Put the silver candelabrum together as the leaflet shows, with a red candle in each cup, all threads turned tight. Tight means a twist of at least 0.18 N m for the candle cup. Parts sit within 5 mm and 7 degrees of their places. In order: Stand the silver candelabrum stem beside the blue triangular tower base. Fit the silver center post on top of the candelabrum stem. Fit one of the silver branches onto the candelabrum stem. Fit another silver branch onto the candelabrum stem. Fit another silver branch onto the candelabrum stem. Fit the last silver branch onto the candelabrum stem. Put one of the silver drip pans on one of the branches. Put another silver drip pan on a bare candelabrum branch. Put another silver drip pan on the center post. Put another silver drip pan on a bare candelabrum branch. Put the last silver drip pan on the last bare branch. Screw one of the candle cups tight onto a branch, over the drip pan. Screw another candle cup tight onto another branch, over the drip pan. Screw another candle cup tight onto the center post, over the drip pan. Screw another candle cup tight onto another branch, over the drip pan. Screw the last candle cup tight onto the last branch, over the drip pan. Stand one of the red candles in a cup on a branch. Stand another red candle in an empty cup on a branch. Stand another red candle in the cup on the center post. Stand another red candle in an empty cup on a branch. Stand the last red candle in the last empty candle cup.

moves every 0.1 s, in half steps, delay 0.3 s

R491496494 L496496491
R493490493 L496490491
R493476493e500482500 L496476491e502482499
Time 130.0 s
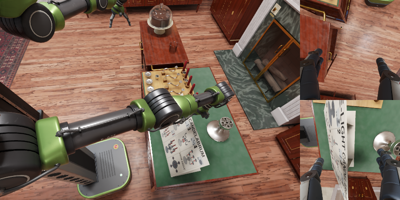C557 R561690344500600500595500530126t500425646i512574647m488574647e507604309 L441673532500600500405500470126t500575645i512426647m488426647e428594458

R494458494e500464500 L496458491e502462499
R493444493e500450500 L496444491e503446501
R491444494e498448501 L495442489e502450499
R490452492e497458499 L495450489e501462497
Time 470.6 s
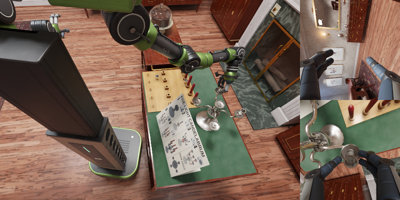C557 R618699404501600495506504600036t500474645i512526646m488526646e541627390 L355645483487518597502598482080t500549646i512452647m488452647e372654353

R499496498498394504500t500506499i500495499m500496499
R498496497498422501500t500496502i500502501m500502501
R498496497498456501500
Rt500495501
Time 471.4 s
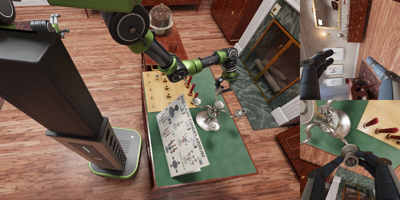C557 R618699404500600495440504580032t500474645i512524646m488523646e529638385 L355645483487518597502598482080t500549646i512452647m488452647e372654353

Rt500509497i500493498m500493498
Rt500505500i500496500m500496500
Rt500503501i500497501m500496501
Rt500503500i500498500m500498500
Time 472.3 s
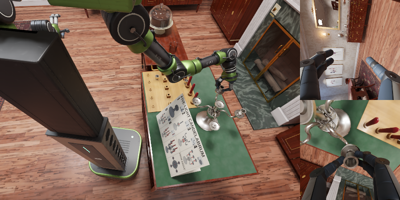C557 R618699404501600495441504580021t500482644i512519646m488519646e528639385 L355645483487518598502598482080t500549646i512452647m488452647e372654353

R497496499501572497500
R497496499501582497500
R497496499501588497500
R496496498499584496500
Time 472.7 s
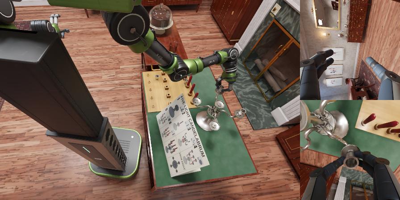C557 R618699404501600496461504592020t500482643i512518645m488519646e532636387 L355645483487518598502598482080t500549646i512452647m488452647e372654353

R496496498501560497500
R498496497499534498500
hold
R497496499
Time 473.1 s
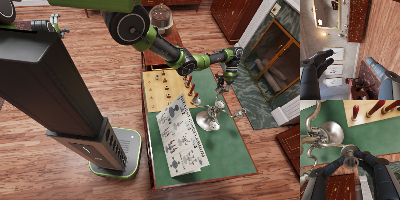C557 R618699404502600496505504600019t500482643i512518645m488518646e540628389 L355645483487518598502598482080t500549646i512452647m488452647e372654353

R497496499
hold
Rt500512496i500490497m500490497
Rt500501500i500499500m500499500
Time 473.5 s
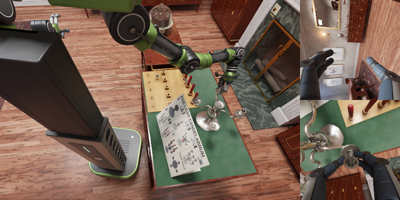C557 R618699404501600496510504599020t500482644i512518645m488519646e541627390 L355645483487518598502598482080t500549646i512452647m488452647e372654353

Rt500499500i500501500m500501500
Rt500498500i500503500m500503500
Rt500497500i500504500m500503500
Rt500494500i500507500m500507500
Rt500493500i500507500
Rt500494501m500505500
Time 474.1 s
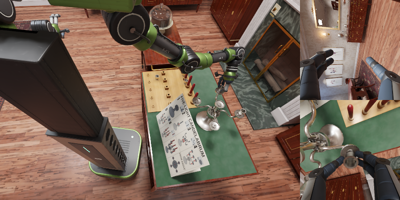C557 R618699404501600496511504599026t500478644i512521646m488522646e541627390 L355645483487518597502598482080t500549646i512452647m488452647e372654353

hold
Ri500501501
hold
hold
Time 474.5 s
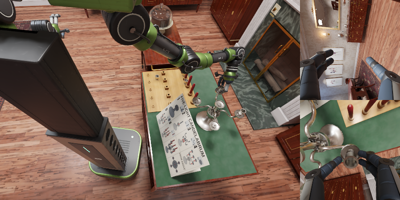C557 R618699404501600495511504599041t500471645i512528647m488528646e541627390 L355645483487518597502598482080t500549646i512452647m488452647e372654353

R499498498500492500500t500502500i500498500m500499500
R499498498500476500500t500509498i500493498m500493499
R499498498501442502500t500501500i500498499m500499500
R499498498499412503500t500510497i500491498m500492498
R496496498498424504500t500499501i500500501m500499501
R498496497498454501500t500506499i500496500m500495500
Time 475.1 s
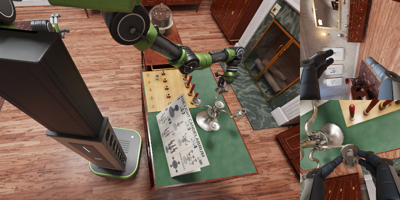C557 R618699404501600496498504600032t500476644i512524646m488525646e539629389 L355645483487518597502598482080t500549646i512452647m488452647e372654353

Rt500496502i500503501m500502501
hold
hold
hold
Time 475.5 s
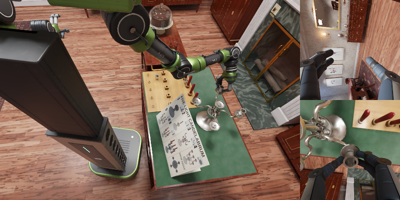C557 R618699404501600496465504594026t500479644i512522646m488521646e533635387 L355645483487518597502598482080t500549646i512452647m488452647e372654353

Rt500503499i500499500m500499500
R496496498t500510497i500493498m500493498
R496496498498500501500t500505500i500496500m500496500
Rt500503501i500497501m500497501
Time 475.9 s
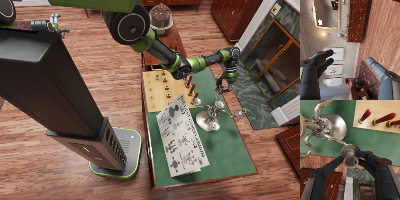C557 R618699404501600496465504594031t500476645i512524646m488523646e533635387 L355645483487518597502598482080t500549646i512452647m488452647e372654353

Rt500502500i500498500m500499500
Rt500513495i500490497m500490497
Rt500522489i500483493m500483493
R497498499502504499500t500524488i500481493m500482493
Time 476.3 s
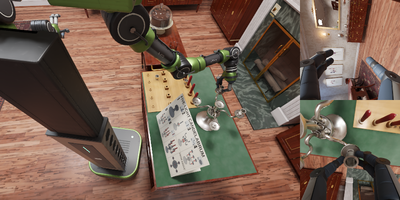C557 R618699404501600495465505593024t500480645i512521647m488520647e533635387 L355645483487518598502598482080t500549646i512452647m488452647e372654353

R497498499502526499500t500524488i500480492m500480492
R497496499501550497500
R496496498501568497500
R496496498499572496500
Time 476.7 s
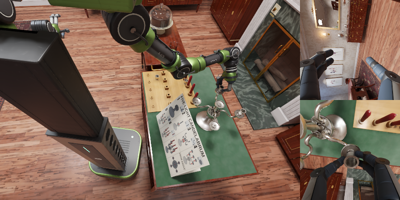C557 R618699404501600496469504595019t500483644i512519646m488519646e534634387 L355645483487518598502598482080t500549646i512452647m488452647e372654353

R496496498501556497500
hold
hold
hold
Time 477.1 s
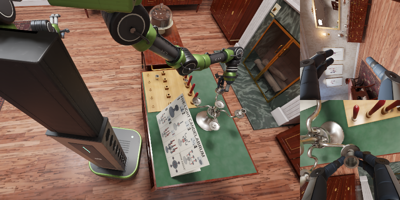C557 R618699404501600496504504600019t500483644i512519646m488519646e540628389 L355645483487518598502598482080t500549646i512452647m488452647e372654353

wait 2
Rt500512495i500490497m500490497
Rt500501500i500499500m500499500
Rt500499500i500501500m500501500
Rt500498500i500503500m500503500
Rt500497500i500504500m500503500
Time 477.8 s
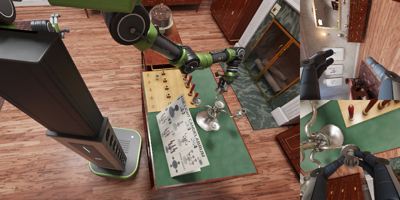C557 R618699404501600496509504599020t500482644i512519646m488519646e541627390 L355645483487518597502598482080t500549646i512452647m488452647e372654353

Rt500493500i500507500m500507500
Rt500492500i500507500
Rt500494500i500505500
Rt500497501
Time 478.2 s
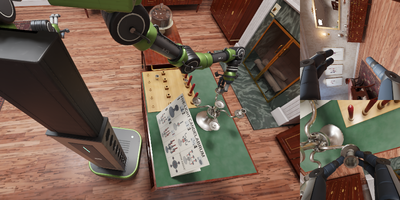C557 R618699404501600496510504599027t500479644i512522646m488522646e541627390 L355645483487518597502598482080t500549646i512452647m488452647e372654353

Rt500498501
hold
hold
R499498498500492500500t500502500i500499500m500499500
R499498498500478500500t500510498i500493499m500494499
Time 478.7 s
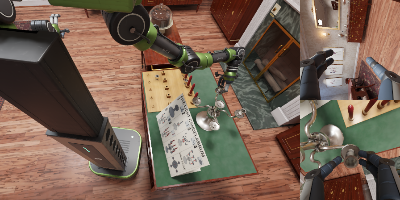C557 R618699404501600496510504599041t500471645i512528646m488528646e541627390 L355645483487518597502598482080t500549646i512452647m488452647e372654353

R500498500499442503500t500504500i500496500m500496500
R499498498498412504500t500504499i500497500m500497500
R496498498498422504500t500512496i500491498m500490498
R496496498498452501500t500502500i500499500m500499500
Rt500495502i500502501m500502501
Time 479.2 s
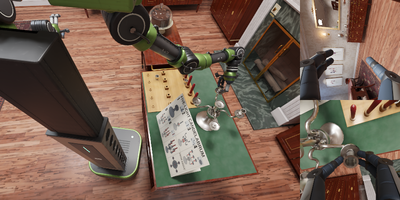C557 R618699404501600496491504600031t500476645i512524646m488524646e537631389 L355645483487518597502598482080t500549646i512452647m488452647e372654353

Rt500493502m500504501
Rm500503501
R498498497t500499500m500501500
hold
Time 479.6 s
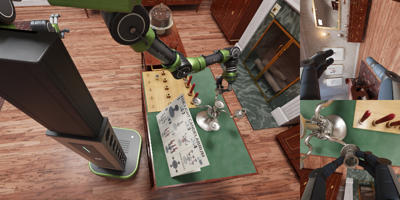C557 R618699404501600495464504593029t500477645i512523646m488522646e533635387 L355645483487518597502598482080t500549646i512452647m488452647e372654353

Rt500502500i500498500m500498500
R496498498501504497500t500511497i500492498m500492498
R496498498t500505500i500495500m500496500
Rt500503501i500496501m500496501
Rt500503499i500497499m500497499
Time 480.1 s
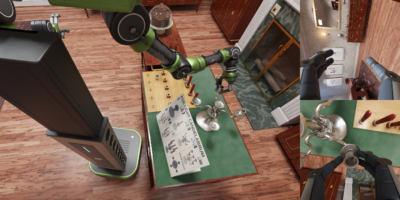C557 R618699404501600495464505593031t500476645i512523646m488523646e533635387 L355645483487518598502598482080t500549646i512452647m488452647e372654353

Rt500514494i500489496m500489496
Rt500523488i500482492m500482492
Rt500523488i500482492m500481492
R498496497500514500500t500523489i500480492m500480492
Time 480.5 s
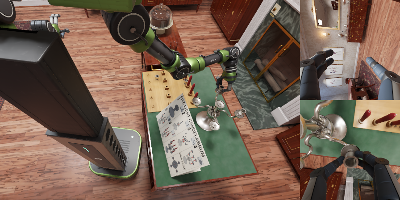C557 R618699404502600496465505594022t500481644i512519646m488519646e532635387 L355645483487518597502598482080t500549646i512452647m488452647e372654353

R496496498501538497500
R496496498501560497500
R496496498501574497500
R496496498501568497500
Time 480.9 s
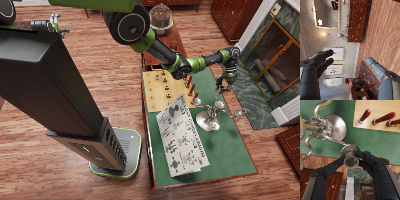C557 R618699404502600496472504596019t500482643i512518646m488519645e534634387 L355645483487518598502598482080t500549646i512452647m488452647e372654353

Ri500483494m500479492
hold
hold
R500496500500504500500
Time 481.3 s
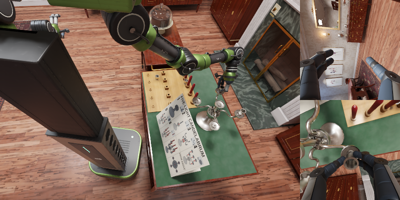C557 R617699404502600496507504600018t500482643i512515645m488520646e540628389 L355645483487518598502598482080t500549646i512452647m488452647e372654353

hold
hold
Rt500517493i500489496m500483494
Rt500506498i500496499m500494499
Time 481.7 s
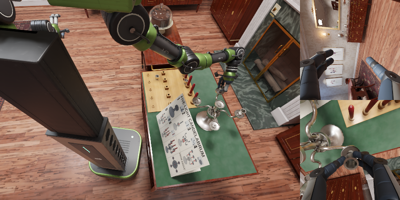C557 R617699404501600495510504599018t500482643i512515645m488520646e541627390 L355645483487518598502598482080t500549646i512452647m488452647e372654353

Rt500499500i500501500m500501500
Rt500498500i500502500m500502500
Rt500498500i500503500m500503500
R499498498t500497500i500504500m500503500
Rt500492500i500511500m500506500
Rt500492501i500511501
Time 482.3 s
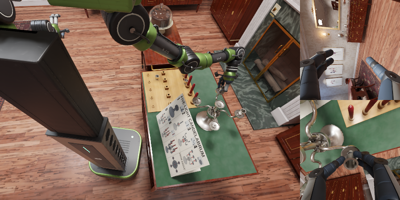C557 R618699404501600495511504599024t500479644i512517646m488522646e541627390 L355645483487518597502598482080t500549646i512452647m488452647e372654353

Rt500495501i500507501m500503500
hold
hold
hold
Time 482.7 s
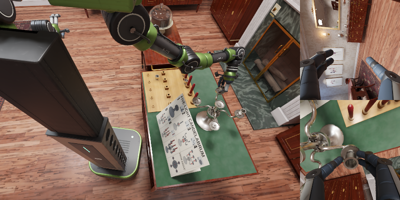C557 R618699404501600495511504599039t500472645i512527646m488528646e541627390 L355645483487518598502598482080t500549646i512452647m488452647e372654353

R497476499505500489500
R496452498511500476500
R492420496516500463500t500499500
R484406498517496457500t500498500i500502500m500502500
R467426522508476468500
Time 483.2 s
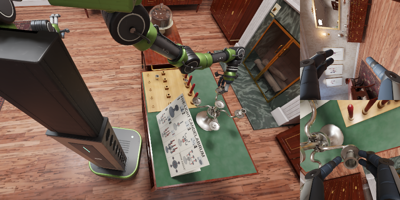C557 R618697404504600497511503599040t500471645i512528647m488528646e537631388 L355645483487518597502598482080t500549646i512452647m488452647e372654353

R447464550493454483500
R436508574481436496500
R430536583474428501500
R428550587473424499500
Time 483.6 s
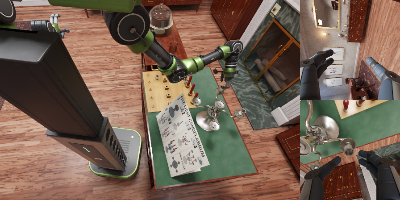C557 R616685406524597505504494600043t500469645i512530647m488529646e524642385 L355645482487518597502598482080t500549646i512452647m488452647e372654353

R425554586474422498500
R422554585476422497500
R421554584477422494500
R424554584478422493500
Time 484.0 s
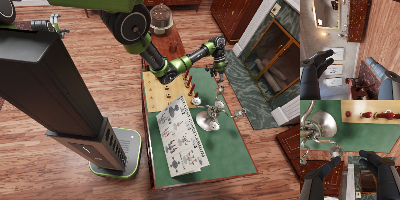C557 R605691420523597501464508593044t500469645i512530647m488530646e513646387 L355646483487518597502598482080t500549646i512452647m488452647e372654353

R424556584480422492500
R425558586480422492500
R425558586482422491500
R426556583484422491500
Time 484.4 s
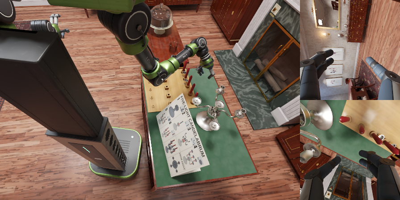C557 R592700434526597499428521566044t500469645i512530647m488530646e502650386 L355645483487518597502598482080t500549646i512452647m488452647e372654353

R430558578484426491500
R443562569488434493500
R458570557489446495500
R484576537493464500500
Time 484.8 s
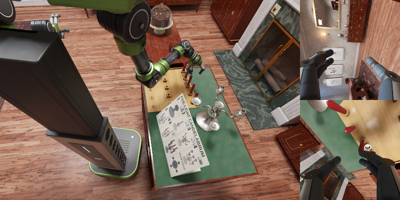C557 R580709448531595501408530526044t500469645i512530647m488530646e494652384 L355646483487518597502598482080t500549646i512452647m488452647e372654353

R503576519494482502500
R514566507
R516552502497498502500
R509532499
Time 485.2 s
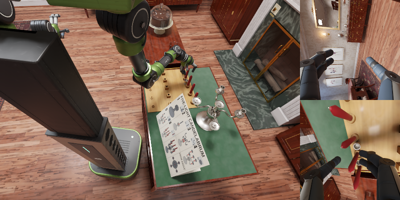C557 R574721457533594503406533497044t500469645i512530647m488530646e494652386 L355645483487518597502598482080t500549646i512452647m488452647e372654353

hold
hold
hold
hold
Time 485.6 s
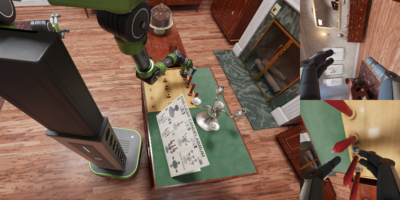C557 R577730458532595502405532495044t500469645i512530647m488530646e497650390 L355645483487518597502598482080t500549646i512452647m488452647e372654353

hold
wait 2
R502498499
hold
hold
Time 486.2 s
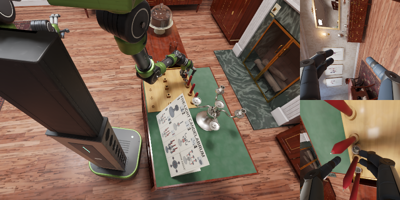C557 R577730458531595502405531495044t500469645i512530647m488530646e497650390 L355645483487518597502598482080t500549646i512452647m488452647e372654353

hold
R499500498 L499500498
R499508498e501510502 L499510498e499510503
R499524498e501526502 L499524498e499526503
R499538498e501540502 L498538497e499540503
R499540498e500544500 L498542497e499544503
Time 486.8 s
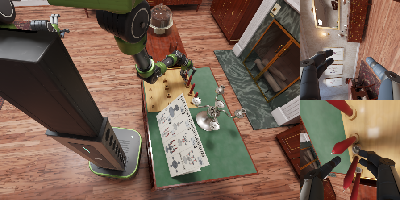C557 R577730458531595502405531495044t500469645i512530647m488530646e497650390 L355646483487518597502598482080t500549646i512452647m488452647e372654353

R499530498e500534500 L499532498e499534503
hold
hold
L498500497
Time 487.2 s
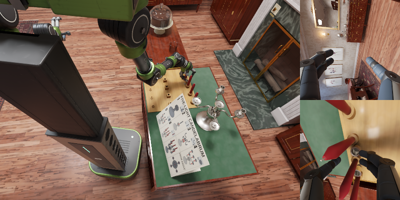C557 R577736458531595502405531495044t500469645i512530647m488530646e497657390 L355652483487518597502598482080t500549646i512452647m488452647e372660353

hold
hold
hold
R499510498
R496524498499498503500
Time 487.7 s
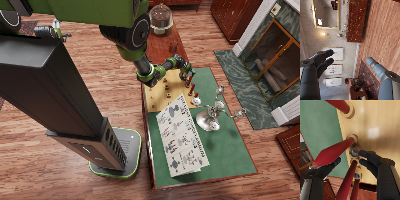C557 R577737458531595502405532495044t500469645i512530647m488530646e497658390 L355653483487518598502598482080t500549646i512452647m488452647e372661353

R495540496
R498546497
R498542497500500500500
R499532498t500503500i500496500m500496500
R499520498t500504500i500495500m500495500
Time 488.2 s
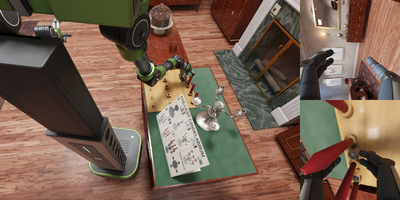C557 R577742458530595502405531494044t500469645i512530647m488530646e499656392 L355653483487518597502598482080t500549646i512452647m488452647e372661353

R498512497t500504500i500495500
Rt500504500i500495500m500495500
Rt500504500i500495500m500496500
Rt500504500i500495500m500496500
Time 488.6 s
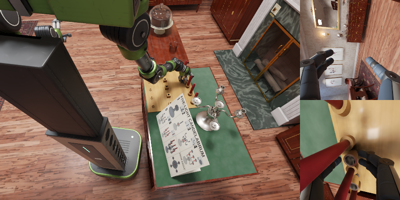C557 R577748458531595502405531494038t500472645i512526647m488526646e501655395 L355653483487518597502598482080t500549646i512452647m488452647e372661353

Rt500504500i500495500m500496500
Rt500504500i500495500m500496500
Rt500499500i500500499m500495500
Rt500502499i500497499m500498499
